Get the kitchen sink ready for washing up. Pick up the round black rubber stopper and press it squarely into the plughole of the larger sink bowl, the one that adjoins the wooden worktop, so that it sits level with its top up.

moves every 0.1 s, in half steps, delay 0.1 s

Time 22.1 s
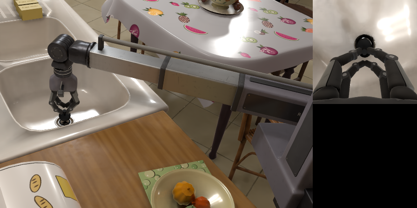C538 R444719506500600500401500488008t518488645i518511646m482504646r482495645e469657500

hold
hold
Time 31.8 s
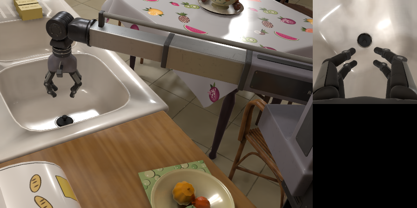C538 R444697505500600498401500488043t518471647i518530647m482529647r482471647e469637500

R500450500e498454501
R500462500e498462501
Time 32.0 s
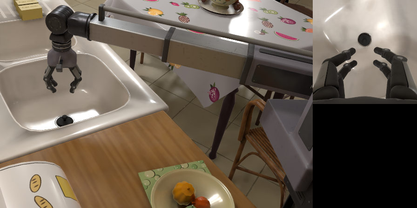C538 R444692505500600498401500488043t518471647i518530647m482529647r482471647e469632500

hold
hold
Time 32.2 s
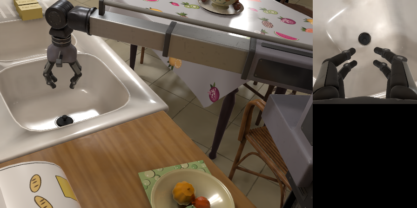C538 R444688505500600499401500488043t518471647i518530647m482529647r482471647e469628500

hold
hold
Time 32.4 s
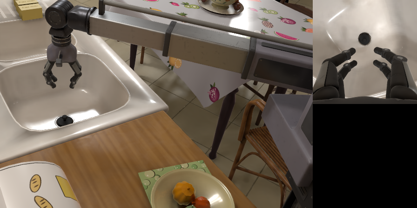C538 R444689505500600499401500488043t518471647i518530647m482529647r482471647e469627500

hold
hold
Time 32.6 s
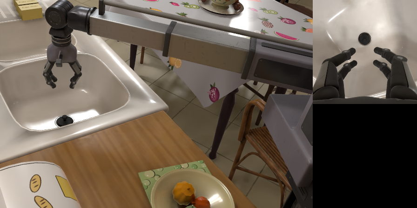C538 R444689505500600499401500488043t518471647i518530647m482529647r482471647e469627500

hold
hold
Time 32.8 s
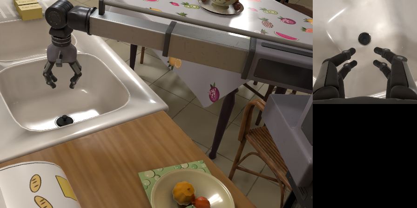C538 R444689505500600499401500488043t518471647i518530647m482529647r482471647e469627500

hold
hold
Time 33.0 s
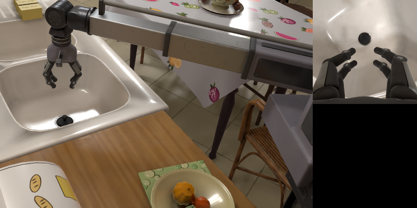C538 R444689505500600499401500488043t518471647i518530647m482529647r482471647e469627500

hold
hold
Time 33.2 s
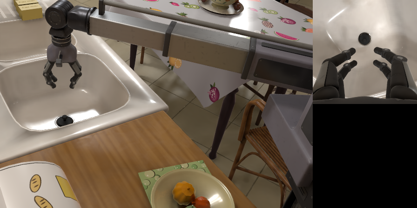C538 R444689505500600499401500488043t518471647i518530647m482529647r482471647e469627500

done
